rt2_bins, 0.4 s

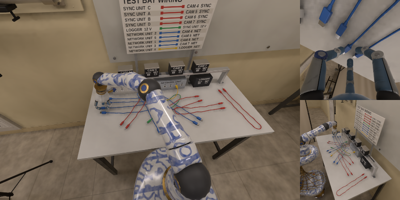R 575 392 838, 2 21 -98, -99 -11 -4, 32, tips 0 -24 147, 20 12 147, -21 12 147. Base. Head -8 50. Camera 17 141 1523, 64 -9 -77, -14 -99 0

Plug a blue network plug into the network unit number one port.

0 130 130 114 127 127 132 209 128 132 128 126 126 128 131 126 128 128 128 128 128 128
